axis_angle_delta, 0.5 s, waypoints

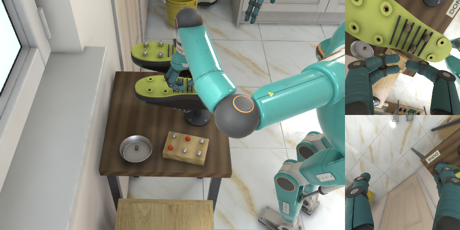R 420 -17 260, 0 0 -100, 0 100 0, 126, tips 0 -75 146, 12 74 147, -12 74 147. L 422 394 192, 0 1 -100, -50 -87 0, 10, tips 0 14 129, 12 -13 131, -12 -12 130. Base. Camera -38 994 971, 41 -48 -77, -76 -65 1

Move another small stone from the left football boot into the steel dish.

right position: 0.0 0.0 0.0
left position: -0.6 -2.5 -1.1; rotation: -0.21 0.24 0.95 1.6; gripper: 0.9; thumb: 0.0 0.0 0.0; index: 0.0 0.0 0.0; middle: 0.0 0.0 0.0
base: 0.0 0.0 0.0
